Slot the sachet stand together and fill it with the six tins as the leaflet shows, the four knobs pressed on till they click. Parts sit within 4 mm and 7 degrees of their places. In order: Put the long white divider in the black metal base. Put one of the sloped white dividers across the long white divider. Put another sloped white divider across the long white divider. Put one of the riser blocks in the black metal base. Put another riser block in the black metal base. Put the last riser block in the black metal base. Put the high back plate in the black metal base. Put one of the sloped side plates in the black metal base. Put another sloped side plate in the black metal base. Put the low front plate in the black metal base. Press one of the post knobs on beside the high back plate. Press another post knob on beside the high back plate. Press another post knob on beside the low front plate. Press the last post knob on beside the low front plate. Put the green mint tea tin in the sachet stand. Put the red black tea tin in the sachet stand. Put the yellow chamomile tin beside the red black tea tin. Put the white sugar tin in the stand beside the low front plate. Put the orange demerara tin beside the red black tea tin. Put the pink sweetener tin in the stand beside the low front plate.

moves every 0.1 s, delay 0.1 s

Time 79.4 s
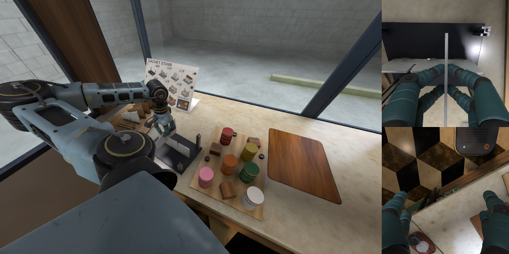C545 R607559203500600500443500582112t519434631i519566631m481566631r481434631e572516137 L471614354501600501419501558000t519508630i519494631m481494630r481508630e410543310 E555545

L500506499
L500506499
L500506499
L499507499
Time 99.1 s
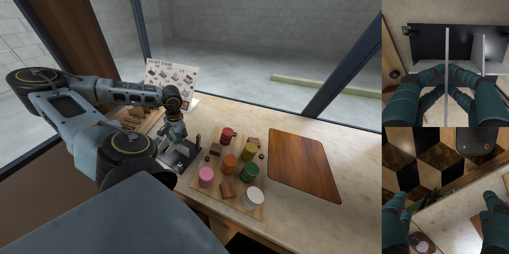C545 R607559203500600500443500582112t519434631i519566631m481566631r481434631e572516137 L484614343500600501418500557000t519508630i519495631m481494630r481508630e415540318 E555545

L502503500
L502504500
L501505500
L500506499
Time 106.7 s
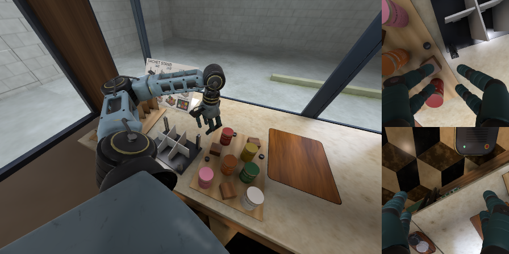C545 R607559203500600500443500582112t519434631i519566631m481566631r481434631e571516136 L525599348499600500447500585033t518525631i519475631m481476631r481525631e454560346 E555545

L584507505502524499500e587517505
L584511505501524499500e583510497
L583516505501524499500e581507489
L581518506502524499500
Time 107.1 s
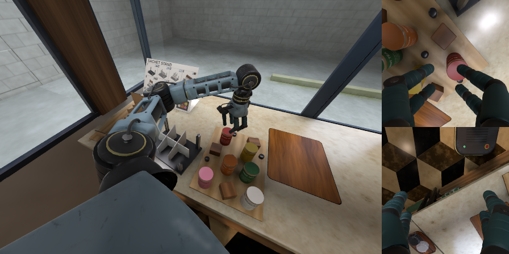C545 R607559203500600500443500582112t519434631i519566631m481566631r481434631e571517136 L553601351499600499472501596033t518525631i519475631m481476631r481525631e482565347 E555545

L576518506502522498500
L569518505502520498500
L551520503502515498500
L532521502503510498500
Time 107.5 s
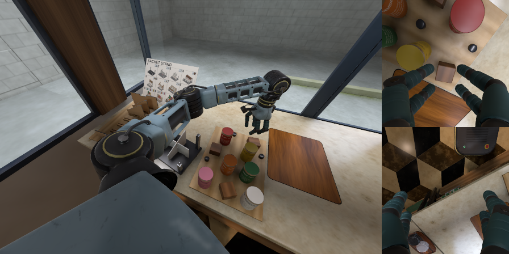C545 R607559203500600500443500582112t519434631i519566631m481566631r481434631e571516136 L577607353499600499497501600033t518525631i519475631m481476631r481525631e505564338 E555545

L516515501
L506508501502502499500
hold
hold
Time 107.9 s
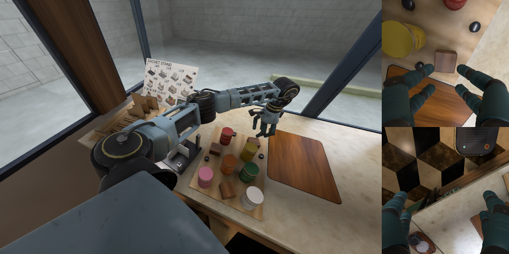C545 R607559203500600500443500582112t519434631i519566631m481566631r481434631e571516136 L584612353500600500503500600033t518525631i519475631m481476631r481525631e509564336 E555545

hold
hold
L498512499t500513500i500487500m500487500r500513500
L498524499t500517500i500483500m500482500r500517500
L497537499499500499500t500515500
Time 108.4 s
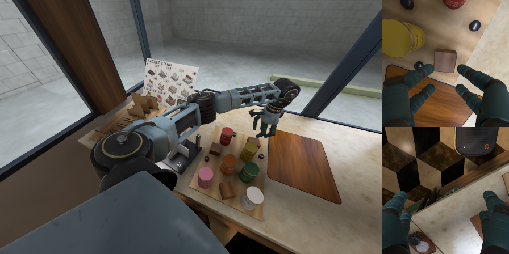C545 R607559203500600500443500582112t519434631i519566631m481566631r481434631e571516136 L584614353500600501503499600045t518531631i519470631m481470631r481530631e509566336 E555545

L497542500m500491500r500509500
L497540500
L498533500
L499521499
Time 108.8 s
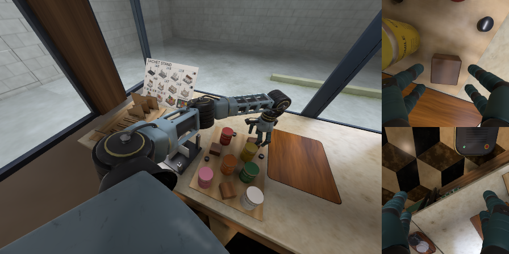C545 R607559203500600500443500582112t519434631i519566631m481566631r481434631e571516136 L583628353500600500503500600067t518542631i519459631m481459631r481541631e509571334 E555545

L499510499
hold
hold
hold
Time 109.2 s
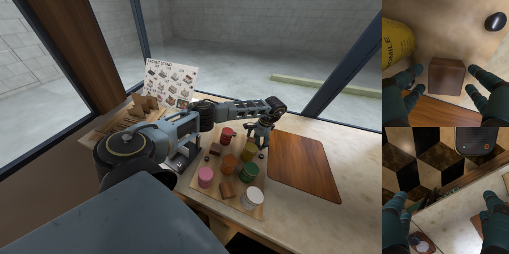C545 R607559203500600500443500582112t519434631i519566631m481566631r481434631e571516136 L583632353501600500503500600067t518542631i519459631m481458631r481542631e509572334 E555545

hold
hold
L498499500
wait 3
Lt500493500i500506500m500506500r500494500
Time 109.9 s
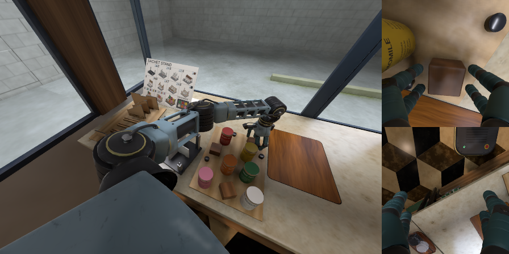C545 R607559203500600500443500582112t519434631i519566631m481566631r481434631e571516136 L583632353501600500503500600067t518542631i519459631m481458631r481542631e508572334 E555545

Lt500498500i500503500m500502500r500498500
Lt500494500i500509500m500509500r500492500
Lt500495500i500505500m500505500r500495500
Li500505500m500505500r500495500
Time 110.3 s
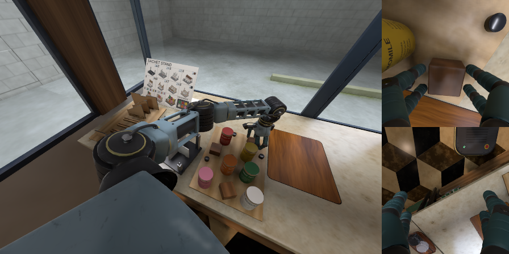C545 R607559203500600500443500582112t519434631i519566631m481566631r481434631e571516136 L583632353501600500503500600055t518536631i519465631m481464631r481536631e508572334 E555545

Lt501500500i500505500m500499500r500495500
Lt500499500i500502500m500502500r500498500
Lt500494500i500508499m500509499r500492499
Lt500489499i500514498m500516498r500486498
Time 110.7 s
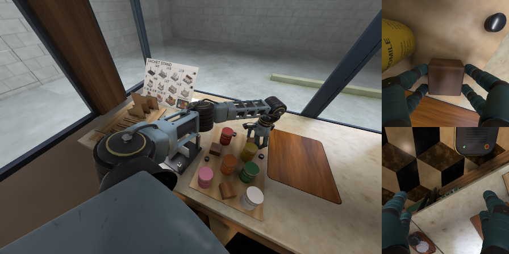C545 R607559203500600500443500582112t519434631i519566631m481566631r481434631e571516136 L583632353501600500503500600051t518535631i519467631m481466631r481533631e508572334 E555545

Lt500488498i500517496m500518496r500483496
Lm500517497
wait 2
L499486500
L497471500
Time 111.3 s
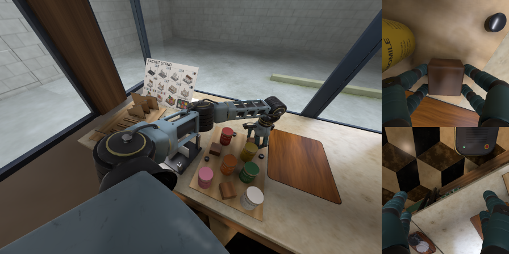C545 R607559203500600500443500582112t519434631i519566631m481566631r481434631e571516136 L583631353501600500503500600049t519533631i519468631m481467631r481532631e508572334 E555545

L490454501500501500500
L479445503500503500500
L459448507500506500500
L441456511500509500500
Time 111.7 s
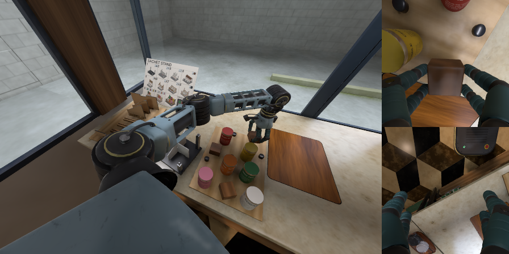C545 R607559203500600500443500582112t519434631i519566631m481566631r481434631e571517136 L577615354501600500506499600049t519533631i519468631m481467631r481532631e501567340 E555545

L428465513499511501500
L422471514499512501500
L420474514499512501500
L419477513499512501500
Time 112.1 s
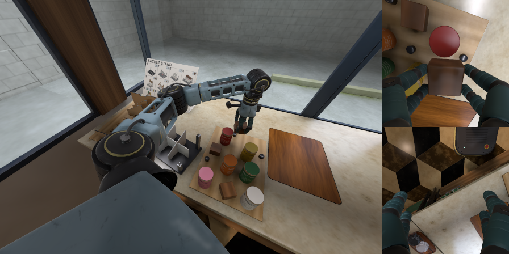C545 R607559203500600500443500582112t519434631i519566631m481566631r481434631e571516136 L554604359502600501519499598049t519533631i519468631m481467631r481532631e478564348 E555545

L418480513499512502500
L418482513499512502500
L418486514499512501500
L417489514500512501500
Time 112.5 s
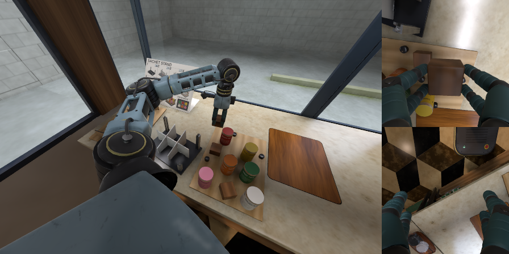C545 R607559203500600500443500582112t519434631i519566631m481566631r481434631e571516136 L527598363502600500532499595049t519533631i519468631m481467631r481532631e453558346 E555545

L416493514500512501500
L416496514500512501500
L416498514499512501500
L418500513499512501500
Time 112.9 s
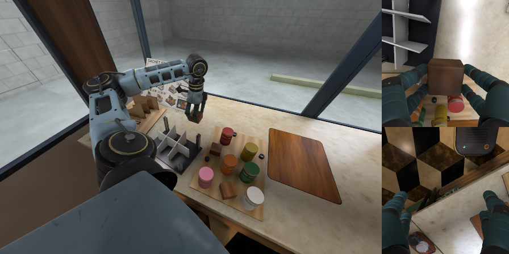C545 R607559203500600500443500582112t519434631i519566631m481566631r481434631e571516136 L500597369502600501545499589049t519533631i519468631m481467631r481532631e430549335 E555545

L423502512500512501500
L431505511500510501500e467485463
L451513507500507501500
L471519504500504500500
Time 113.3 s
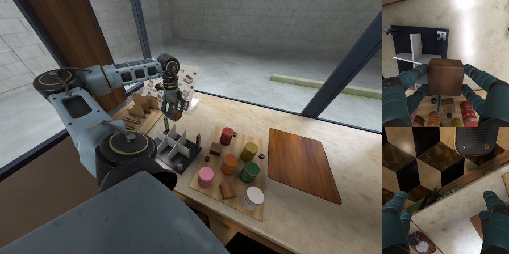C545 R607559203500600500443500582112t519434631i519566631m481566631r481434631e572516137 L477599373502600500555499583049t519533631i519468631m481467631r481532631e418543323 E555545

L487517501
hold
L499503499
hold
